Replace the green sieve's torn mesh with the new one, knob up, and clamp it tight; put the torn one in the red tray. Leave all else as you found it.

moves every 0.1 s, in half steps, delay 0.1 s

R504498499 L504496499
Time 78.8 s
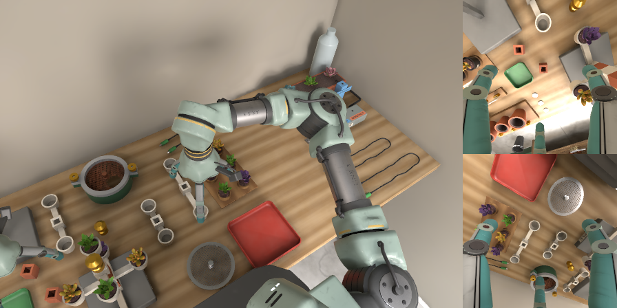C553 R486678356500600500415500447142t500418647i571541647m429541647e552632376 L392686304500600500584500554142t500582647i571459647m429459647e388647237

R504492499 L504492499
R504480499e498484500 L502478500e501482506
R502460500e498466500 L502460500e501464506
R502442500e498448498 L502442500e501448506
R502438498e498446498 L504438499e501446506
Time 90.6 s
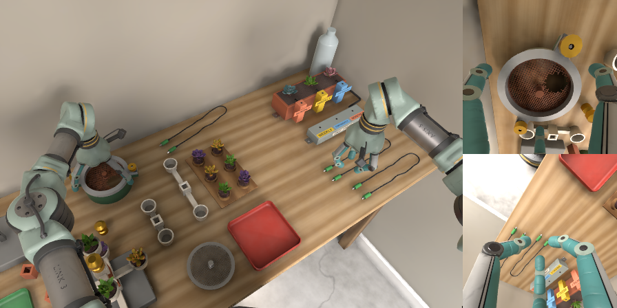C553 R585682380500600500437500578033t500475647i521512646m479512646e619630318 L410714389500600500594500466142t500589642i576456643m424456643e414647318

hold
L504498497
hold
hold
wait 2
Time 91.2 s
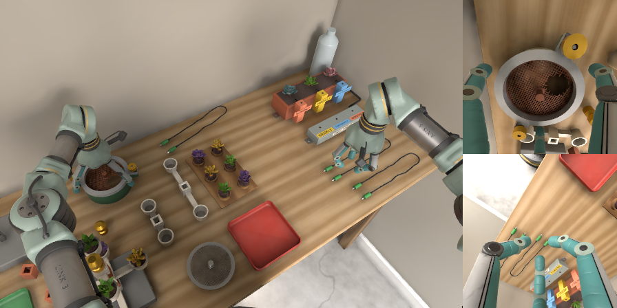C553 R585682380500600500437500578033t500475647i521512646m479512646e619630318 L410716389500600500594500466142t500589642i576456643m424456643e415649319

hold
L503494495
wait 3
Lt500495503i498501502m502501502
Lt500494503i497502502m503502502
Lt500494503
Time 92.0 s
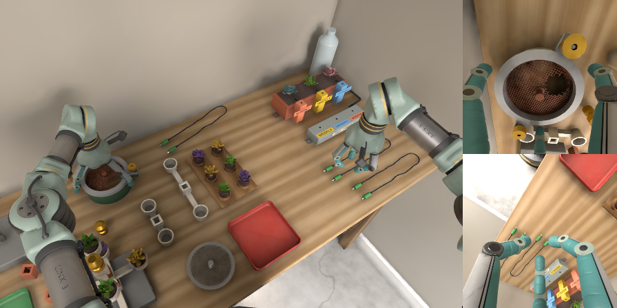C553 R585682380500600500437500578033t500475647i521512646m479512646e619630318 L410716389500600500594500466142t500587644i576456643m424456643e415648318

Lt500497502i495503503m505503503
hold
Lt500499501
Lt500497501i497502501m503502501
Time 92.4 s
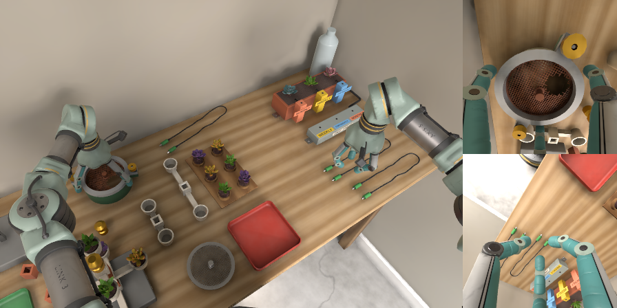C553 R585682380500600500437500578033t500475647i521512646m479512646e619630318 L410716389500600500594500466142t500583646i571459646m429459646e415648318

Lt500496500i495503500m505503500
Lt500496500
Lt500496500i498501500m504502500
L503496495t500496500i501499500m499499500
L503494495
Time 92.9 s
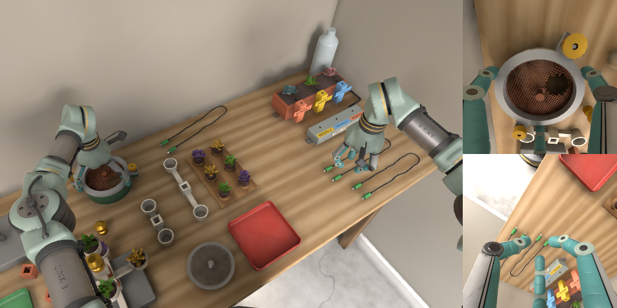C553 R585682380500600500437500578033t500475647i521512646m479512646e619630318 L410716389500600499594499466140t500578647i568461646m432461646e415648318

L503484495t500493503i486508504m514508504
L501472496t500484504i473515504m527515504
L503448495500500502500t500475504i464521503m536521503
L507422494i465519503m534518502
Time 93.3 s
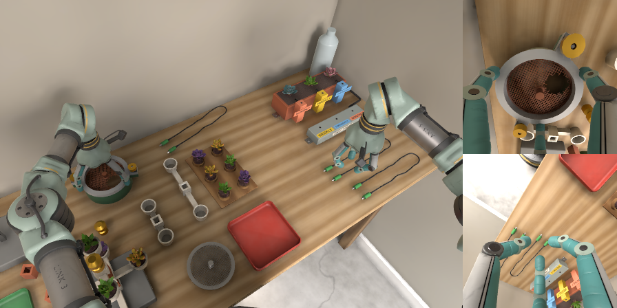C553 R585683380500600500437500578033t500475647i521512646m479512646e619630318 L410714389500600499594500466136t500576648i567463647m434463647e414648318

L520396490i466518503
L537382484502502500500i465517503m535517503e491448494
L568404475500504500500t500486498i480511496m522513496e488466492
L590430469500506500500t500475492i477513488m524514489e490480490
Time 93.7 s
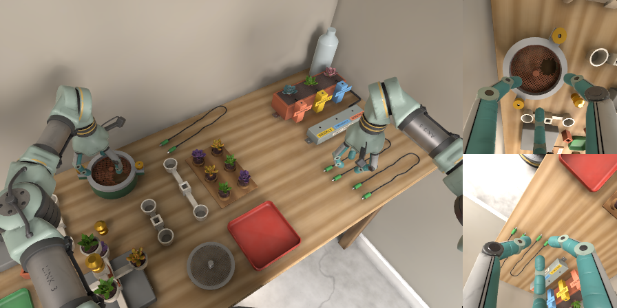C553 R585682380500600500437500578033t500475647i521512646m479512646e619630318 L414697388500600501594501465073t500552651i535480650m465479650e411640316

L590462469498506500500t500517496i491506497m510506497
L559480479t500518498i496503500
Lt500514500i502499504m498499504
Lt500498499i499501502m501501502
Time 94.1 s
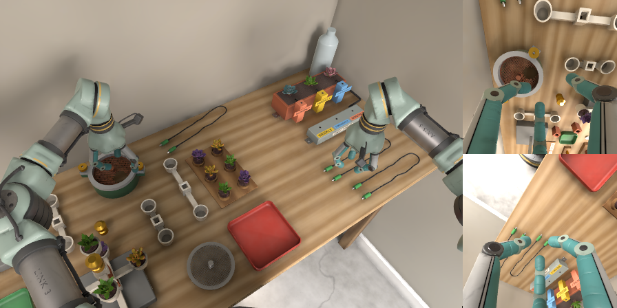C553 R585682380500600500437500578033t500475647i521512646m479512646e619630318 L426691383499600500592501462058t500559647i522487646m478487646e409637314

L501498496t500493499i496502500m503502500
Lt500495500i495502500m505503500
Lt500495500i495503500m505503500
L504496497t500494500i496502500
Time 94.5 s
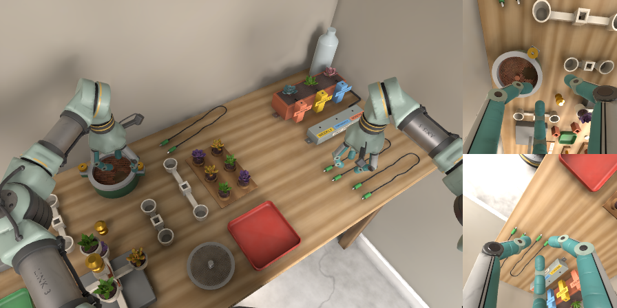C553 R585682380500600500437500578033t500475647i521512646m479512646e619630318 L426691383500600500593500462048t500552646i519489647m481489647e409637314

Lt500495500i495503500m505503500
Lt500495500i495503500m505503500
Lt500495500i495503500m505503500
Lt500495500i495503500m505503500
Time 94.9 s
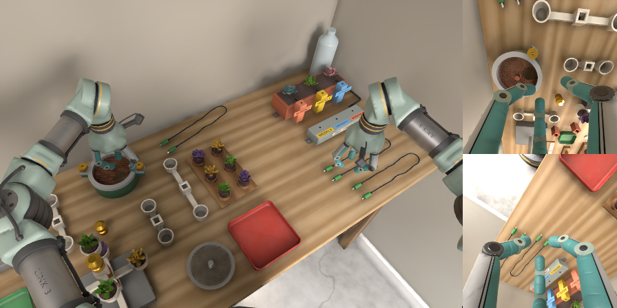C553 R585682380500600500437500578033t500475647i521512646m479512646e619630318 L427691383500600500593500462036t500546647i514492647m486492647e409637315

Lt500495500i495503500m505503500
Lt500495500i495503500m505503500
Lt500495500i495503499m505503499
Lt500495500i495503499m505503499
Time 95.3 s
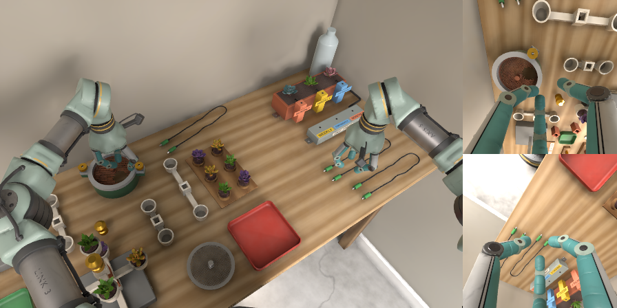C553 R585682380500600500437500578033t500475647i521512646m479512646e619630318 L427691383500600500593500462024t500540647i508495647m492495647e409637315

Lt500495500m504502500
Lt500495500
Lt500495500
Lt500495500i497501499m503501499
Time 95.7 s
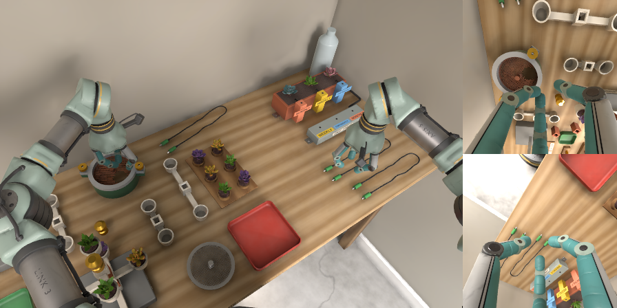C553 R585682380500600500437500578033t500475647i521512646m479512646e619630318 L427691383500600500593500462016t500534647i507497647m494497648e409637315

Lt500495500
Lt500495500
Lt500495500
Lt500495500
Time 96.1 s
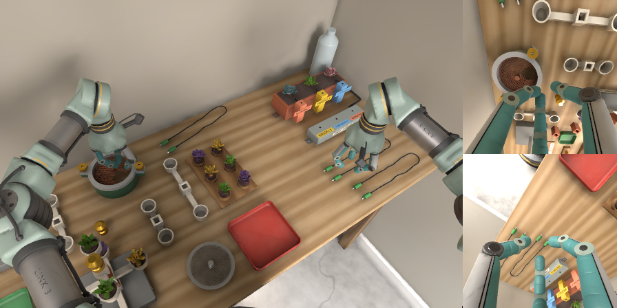C553 R585682380500600500437500578033t500475647i521512646m479512646e619630318 L427691383500600500593500462012t500528647i507497648m494497648e409637315

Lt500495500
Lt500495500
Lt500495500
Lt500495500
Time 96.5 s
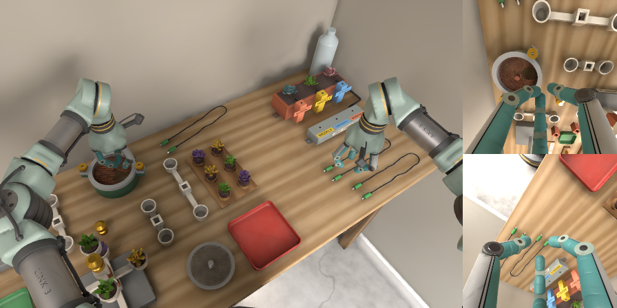C553 R585682380500600500437500578033t500475647i521512646m479512646e619630318 L427691383500600500593500462008t500522647i507497648m494497648e409637315

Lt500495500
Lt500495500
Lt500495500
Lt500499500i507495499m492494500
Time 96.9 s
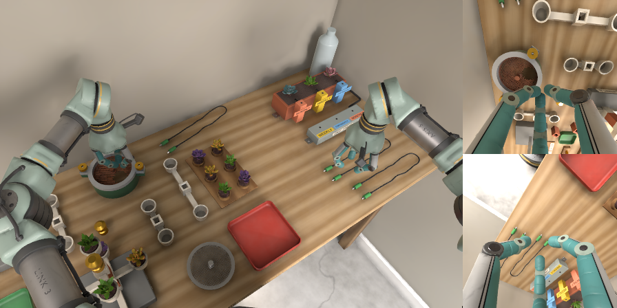C553 R585682380500600500437500578033t500475647i521512646m479512646e619630318 L427691383500600500593500462004t500516647i507497648m494497648e409637315

Lt500508500i512492499m488492499
Lt500518500i523486501m477486501
Lt500522500i522486500m479488499
Lt500524500i524486500m477487499
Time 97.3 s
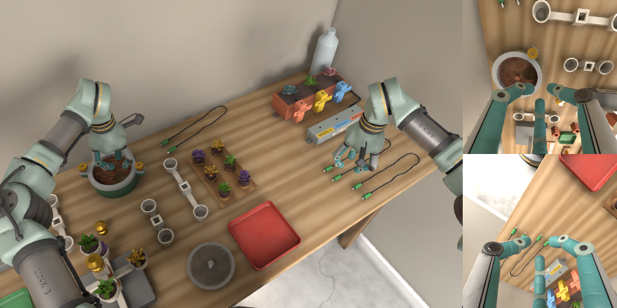C553 R585682380500600500437500578033t500475647i521512646m479512646e619630318 L427691383500600500593500462033t500526647i521488647m479488648e409637315

Lt500525500i521488500m477486499
Lt500527501i526485500m474485500
Lt500530500i524486500m476486500
Lt500529499i524486500m476487500
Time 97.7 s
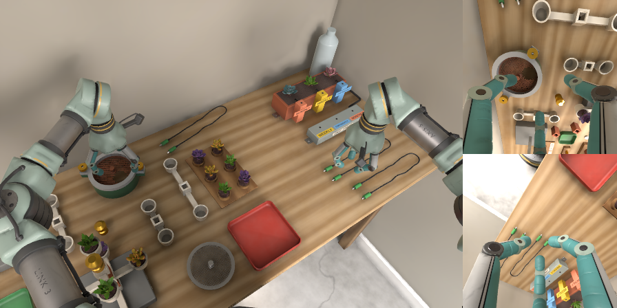C553 R585682380500600500437500578033t500475647i521512646m479512646e619630318 L427691383500600500593500462096t500557648i548472648m452472648e409637315

Lt500525496i523487495m476487495
Lt500523492i520488492m479488492
L498500500t500498500i500500499m500499499
L491504506500502500500t500499501i502499500m498499500
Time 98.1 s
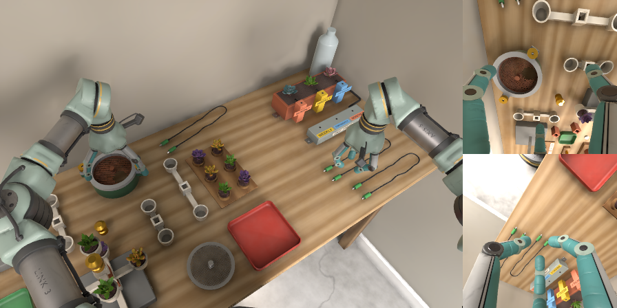C553 R585682380500600500437500578033t500475647i521512646m479512646e619630318 L427691383500600500593500462142t500589643i574457643m425457643e409637315

L484508512500504500500t500501500i503499500m498498500
L481510514t500506498
L481510516502504500500
L481510516502504502500i501499499
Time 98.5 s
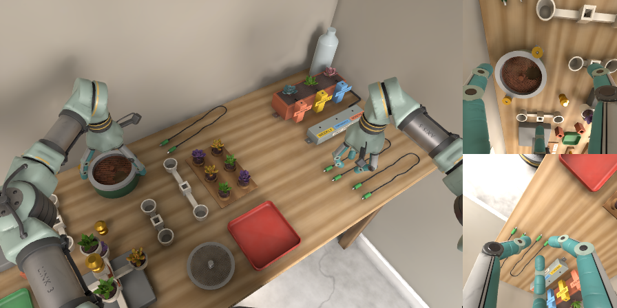C553 R585682380500600500437500578033t500475647i521512646m479512646e619630318 L424693386500600499592500460142t500589643i577456643m424456643e410637316

L481510516500506502500
L481510516
L481512516500504500500
L482512514502504500500
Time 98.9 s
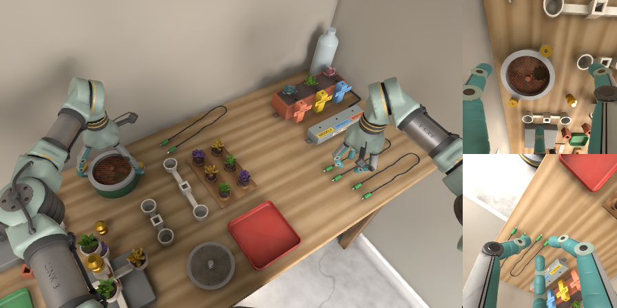C553 R585682380500600500437500578033t500475647i521512646m479512646e619630318 L420695389499600500591500458142t500589643i577456643m424455643e413638318

L482516512
L486516511502504500500
L486520509
L488522509500502500500
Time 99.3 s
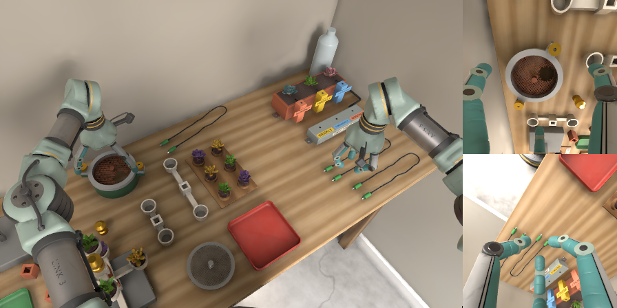C553 R585682380500600500437500578033t500475647i521512646m479512646e619630318 L417699392500600500590500456142t500589643i577456643m424455643e416639320

L491524506500502500500
L493526506
L494526501500502502500
L498528500
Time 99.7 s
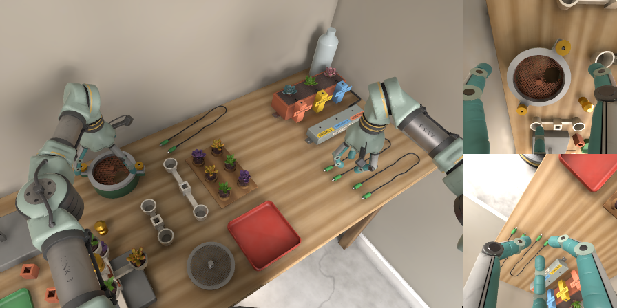C553 R585682380500600500437500578033t500475647i521512646m479512646e619630318 L415704394500600500589500455142t500589643i577456643m424455643e420641323

L500526498
L502528498
L503528495
L503528495
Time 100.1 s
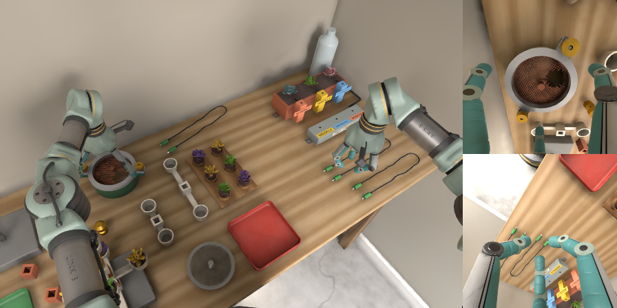C553 R585682380500600500437500578033t500475647i521512646m479512646e619630318 L414709395500600500589500454142t500589643i577456643m424455643e422644324

L503528495
L503528493
L503528493
L503526493
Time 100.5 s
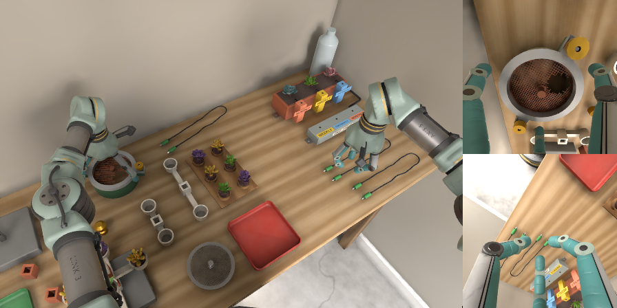C553 R585682380500600500437500578033t500475647i521512646m479512646e619630318 L414715395499600500589500454142t500589643i577456643m424455643e423648324

L503520495
hold
hold
hold
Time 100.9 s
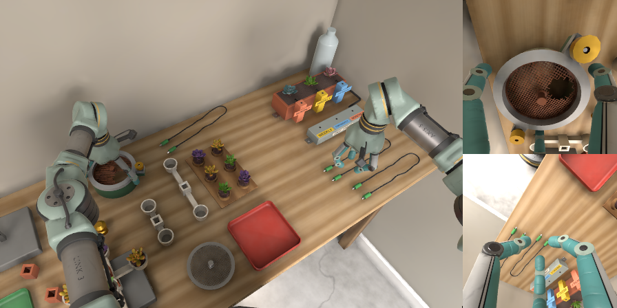C553 R585682380500600500437500578033t500475647i521512646m479512646e619630318 L414718395499600500589500454142t500589643i577456643m424455643e424650325

hold
hold
hold
L502494491
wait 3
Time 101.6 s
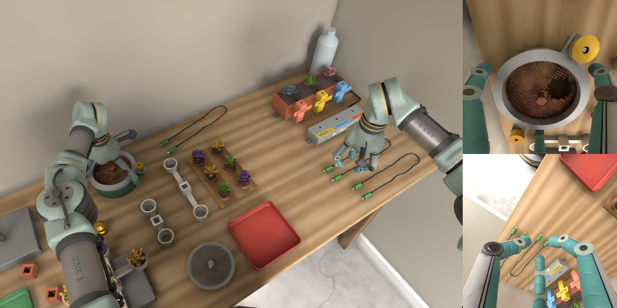C553 R585682380500600500437500578033t500475647i521512646m479512646e619630318 L414718394499600500589501454142t500589643i577456643m424455643e424650324

Lt500497502i499500501m501501501
Lt500493504i495503503m505503503
L503496495
Lt500495502i495503503m505503503
Lt500497501i496502502m504503502
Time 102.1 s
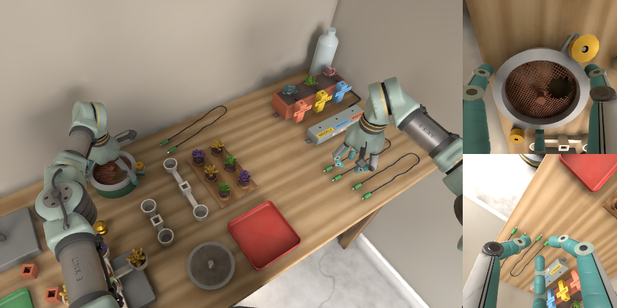C553 R585682380500600500437500578033t500475647i521512646m479512646e619630318 L414718394499600500589500454142t500584646i574457645m427457645e424650324

Lt500498500i496502501m504503501
Lt500498500m505503501
Lt500503499i495503500m504502500
Lm502501500
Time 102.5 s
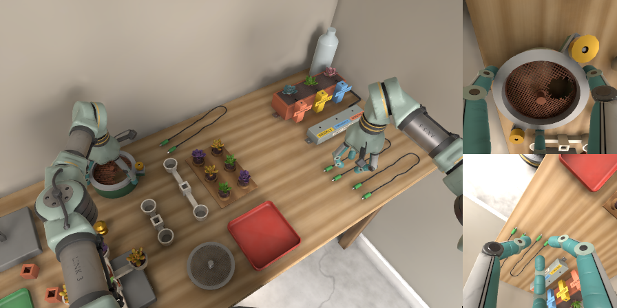C553 R585682380500600500437500578033t500475647i521512646m479512646e619630318 L414718394499600500589501454142t500583646i568461646m433461647e424650324

Lt500503499i498501500m499499500
Lt500488504i489506504m511506504
Lt500478505i477514505m524514505
Lt500471505i466520504m535520503
L503490493t500474505m534520503
L503482493i466520503
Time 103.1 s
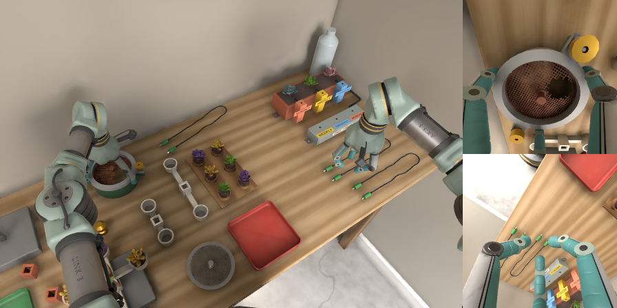C553 R585682380500600500437500578033t500475647i521512646m479512646e619630318 L414718394499600500589501454138t500579647i565462647m435461647e424650324

L503472495
L503460495
L503456493
L503454493
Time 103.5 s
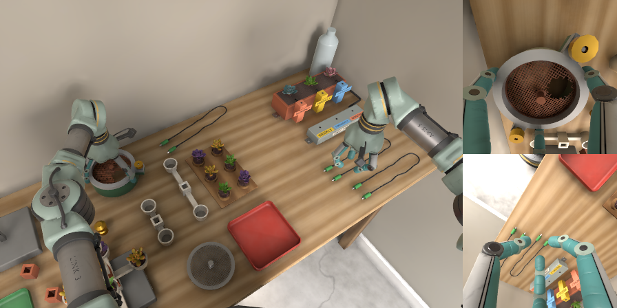C553 R585683381500600500437500578033t500475647i521512646m479512646e619630318 L414716395499600500589500454137t500578647i565461647m435461648e423648324

L505466493
hold
hold
hold
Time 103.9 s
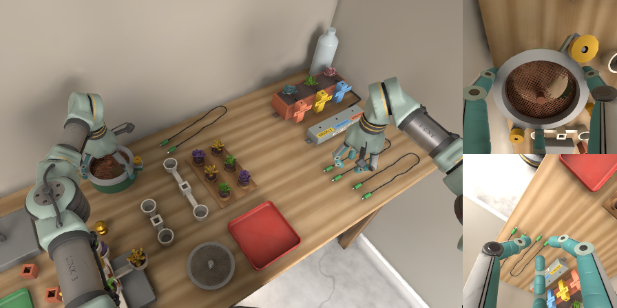C553 R585682380500600500437500578033t500475647i521512646m479512646e619630318 L414711394499600500589501454137t500578647i565461647m435461648e422645323

hold
hold
L503476493
L505460493
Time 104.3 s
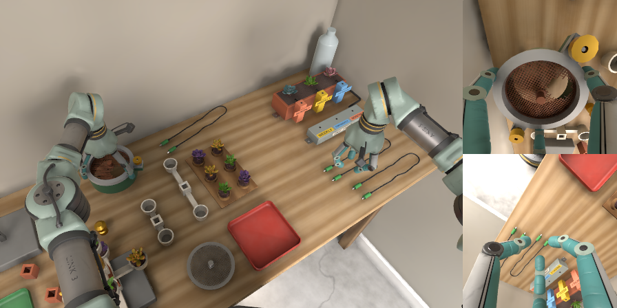C553 R585682380500600500437500578033t500475647i521512646m479512646e619630318 L414711395499600500589500454137t500578647i565461647m435461648e422646323

L511432492
L524412487500502498500
L548406476
L577414466500504498500
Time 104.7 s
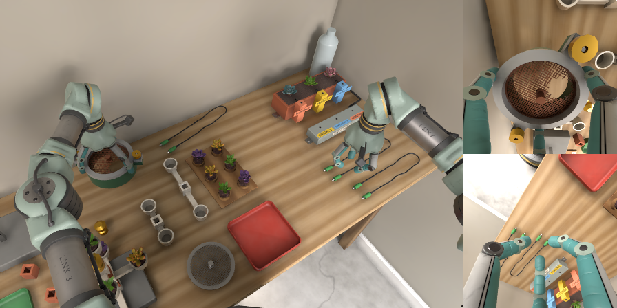C553 R585682380500600500437500578033t500475647i521512646m479512646e619630318 L416700394500600500589500454137t500578647i565461647m435461648e420641322

L601442456500504500500e475486481
L614466451500504500500t500476504m533519503
L620484450500504500500
L622490450500504498500
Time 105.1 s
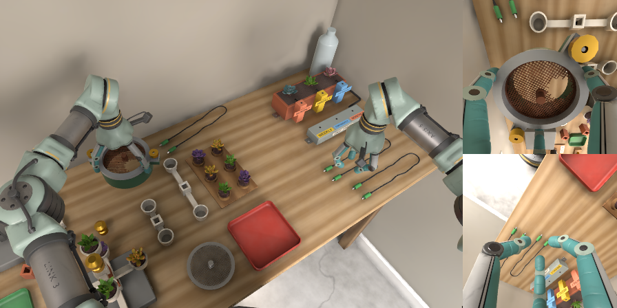C553 R585682380500600500437500578033t500475647i521512646m479512646e619630318 L433692387500600500588500452137t500578647i565461647m435461648e414637318

L622492450500506498500i467519503
L624494449
L624492449500506500500
L624492449
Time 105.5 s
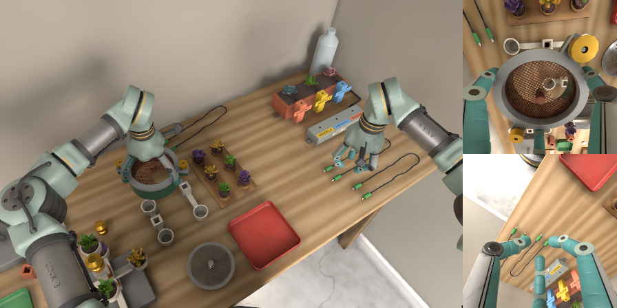C553 R585682380500600500437500578033t500475647i521512646m479512646e619630318 L454692378500600500586500449137t500578647i565461647m435461648e414638319

L622492450500506500500e545514531
L622494450
L622494450500506498500
L623492452
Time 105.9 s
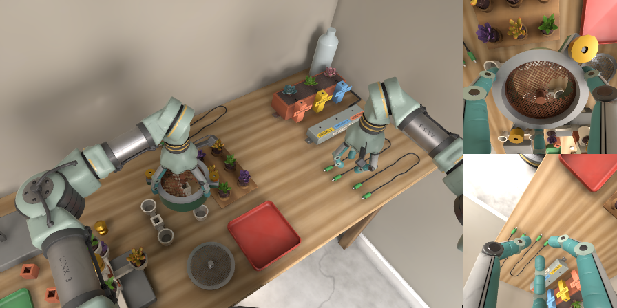C553 R585682380500600500437500578033t500475647i521512646m479512646e619630318 L475692370500600501585500447137t500578647i565461647m435461648e420640323

L620492450500506498500
L620492450
L620492450500506500500e584512538
L622492450e591516536
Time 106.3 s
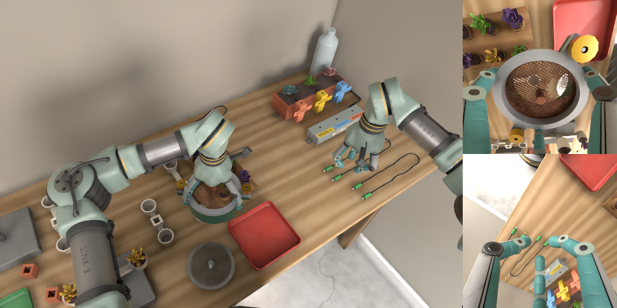C553 R585682380500600500437500578033t500475647i521512646m479512646e619630318 L496691361500600500583500445137t500578647i565461647m435461648e431641329

L621494452500506500500
L618494451
L611494454500506498500
L599494457t501477504m534519503
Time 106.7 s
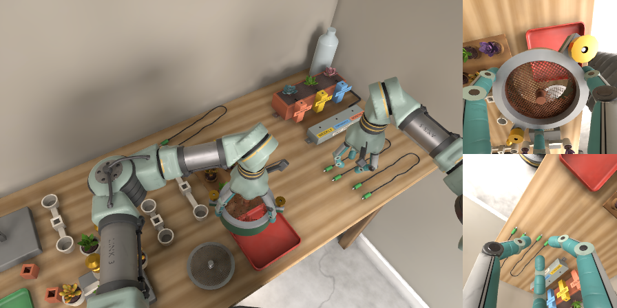C553 R585683380499600500437500578033t500475647i521512646m479512646e619630318 L517691353500600500582500442137t500578647i565461647m435461648e448643335

L577492467500504498500
L554492476500502500500
L528492486t501477505i466518504
hold
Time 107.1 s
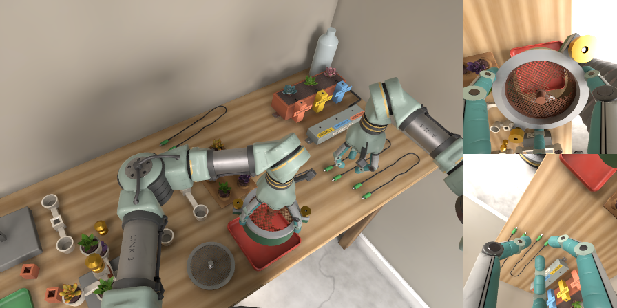C553 R586683380499600500437500578033t500475647i521512646m479512646e619630318 L530691347500600500580500440137t500578647i565461647m435461648e461643337

L499494496
hold
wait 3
L496494499
L494496501t501477504
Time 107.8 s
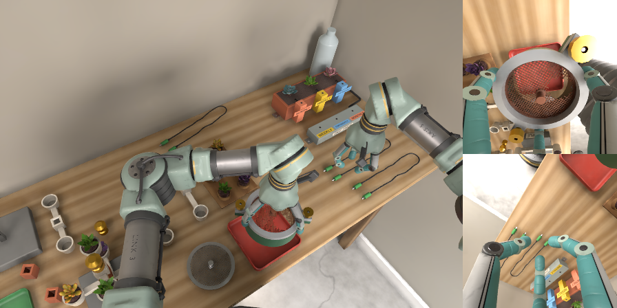C553 R586683380499600500437500578033t500475647i521512646m479512646e619630318 L531691347500600500580500440137t500578647i565461647m435461648e462643337

hold
Lt501477504
Lt501478504
Lt501478504
Lt501478504
Lt501478504i465518503
Lt501478504m535519503 B500499501
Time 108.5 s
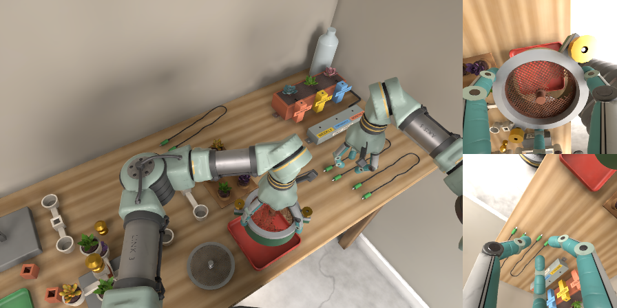C553 R586683380499600500437500578033t500475647i521512646m479512646e619630318 L531692348500600500580500440137t500578647i565461647m435461648e462643337

Lt501478504 B501497502
Lt501478504 B502495503
Lt501478504 B502494504
Lt501478504 B502493505
